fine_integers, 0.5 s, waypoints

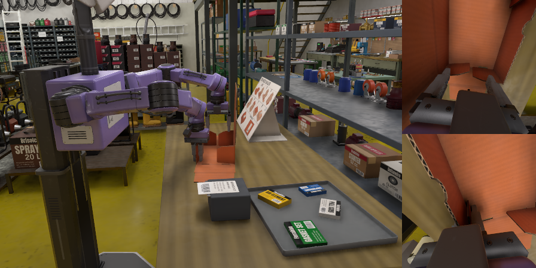R 433 63 14, 2 0 -100, 98 -17 2, 14. L 518 245 88, 1 0 -100, -100 8 -1, 85. Base. Camera 526 -1191 486, -6 96 -28, 100 5 -3
43302,6266,1446,23983,20153,215,1442,51840,24514,8821,-21207,23040,-152,8544,0,0,0

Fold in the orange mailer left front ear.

43552,6202,4725,24238,20036,5,6615,52006,24573,7612,-21320,23117,-17,8600,-5,0,-2
